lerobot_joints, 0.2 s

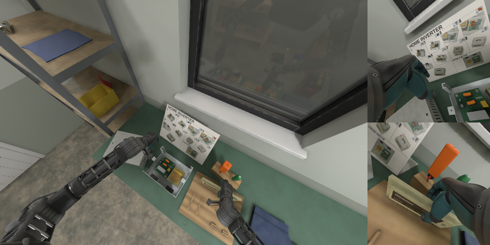R joints -20 36 -40 115 -24 -63 77, 307 -199 97, 0 0 -100, 96 -29 0, 48, tips 15 15 125, 24 78 126, 6 79 125, -10 40 66. L joints 0 46 -25 120 23 -62 31, 457 235 244, 0 0 -100, -98 18 0, 26, tips 15 -18 124, 15 -76 125, 6 -43 74, -10 -40 66. Torso joints 597. Base. Head 11 59. Camera 227 13 946, 51 10 -86, 20 -98 0
{"right_j1.pos": -19.5, "right_j2.pos": 36.3, "right_j3.pos": -39.5, "right_j4.pos": 114.7, "right_j5.pos": -24.2, "right_j6.pos": -63.3, "right_j7.pos": 77.3, "right_grip.pos": 50, "right_thumb_x.pos": 14.7, "right_thumb_y.pos": 15.3, "right_thumb_z.pos": 124.6, "right_index_x.pos": 23.6, "right_index_y.pos": 78.3, "right_index_z.pos": 125.5, "right_middle_x.pos": 6.0, "right_middle_y.pos": 78.6, "right_middle_z.pos": 125.5, "right_ring_x.pos": -10.0, "right_ring_y.pos": 40.2, "right_ring_z.pos": 65.5, "left_j1.pos": 0.0, "left_j2.pos": 45.5, "left_j3.pos": -25.2, "left_j4.pos": 119.6, "left_j5.pos": 22.6, "left_j6.pos": -62.2, "left_j7.pos": 31.0, "left_grip.pos": 27, "left_thumb_x.pos": 14.8, "left_thumb_y.pos": -18.3, "left_thumb_z.pos": 124.4, "left_index_x.pos": 15.3, "left_index_y.pos": -75.5, "left_index_z.pos": 125.2, "left_middle_x.pos": 6.1, "left_middle_y.pos": -43.4, "left_middle_z.pos": 74.2, "left_ring_x.pos": -9.9, "left_ring_y.pos": -40.2, "left_ring_z.pos": 66.2, "t1.pos": 597.0, "forward.pos": 0.0, "left.pos": 0.0, "turn_left.pos": 0.0, "pan.pos": 11.4, "tilt.pos": 58.9}

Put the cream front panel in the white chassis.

{"right_j1.pos": -19.6, "right_j2.pos": 36.3, "right_j3.pos": -39.5, "right_j4.pos": 114.7, "right_j5.pos": -24.2, "right_j6.pos": -63.3, "right_j7.pos": 77.3, "right_grip.pos": 39, "right_thumb_x.pos": 14.7, "right_thumb_y.pos": 21.3, "right_thumb_z.pos": 124.7, "right_index_x.pos": 23.6, "right_index_y.pos": 73.3, "right_index_z.pos": 125.6, "right_middle_x.pos": 6.0, "right_middle_y.pos": 73.6, "right_middle_z.pos": 125.5, "right_ring_x.pos": -10.0, "right_ring_y.pos": 40.7, "right_ring_z.pos": 65.9, "left_j1.pos": 0.0, "left_j2.pos": 45.5, "left_j3.pos": -25.2, "left_j4.pos": 119.6, "left_j5.pos": 22.6, "left_j6.pos": -62.2, "left_j7.pos": 31.0, "left_grip.pos": 27, "left_thumb_x.pos": 14.7, "left_thumb_y.pos": -18.1, "left_thumb_z.pos": 124.4, "left_index_x.pos": 14.8, "left_index_y.pos": -75.0, "left_index_z.pos": 125.2, "left_middle_x.pos": 6.0, "left_middle_y.pos": -43.2, "left_middle_z.pos": 74.5, "left_ring_x.pos": -9.9, "left_ring_y.pos": -39.5, "left_ring_z.pos": 66.2, "t1.pos": 597.1, "forward.pos": 0.0, "left.pos": 0.0, "turn_left.pos": 0.0, "pan.pos": 11.5, "tilt.pos": 58.9}
